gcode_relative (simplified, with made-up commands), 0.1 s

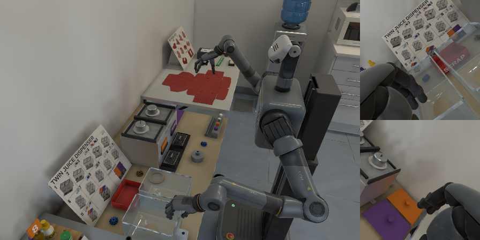R 450 -430 378, 9 1 -100, 98 17 9, 94, tips 17 -9 123, 28 100 125, 6 103 125, -13 40 66. L 401 460 169, 20 -1 -98, -98 6 -20, 28, tips 16 -25 124, 26 -69 125, 6 -69 125, -15 -69 121. Base. Camera 247 1094 1115, 19 -79 -59, -97 -24 1

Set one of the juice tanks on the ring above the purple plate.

T2 G91 G1 X0.1 Y0.0 Z-9.4
